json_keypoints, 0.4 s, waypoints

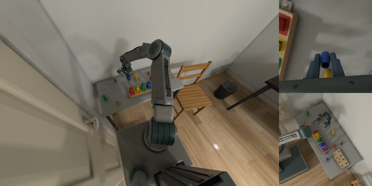R 640 15 81, -4 -3 -100, 86 52 -5, 21. Base. Head -19 55. Camera -8 126 774, 54 -18 -82, -32 -95 0
{"arm": {"points": [645.5, 18.3, 201.0, 622.5, 4.7, 82.2, 657.7, 25.9, 80.1]}, "base": [0.0, 0.0, 0.000], "head": [-0.330, 0.966]}

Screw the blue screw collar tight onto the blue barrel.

{"arm": {"points": [573.6, -67.1, 245.6, 563.0, -99.3, 129.0, 574.4, -64.7, 124.2]}}
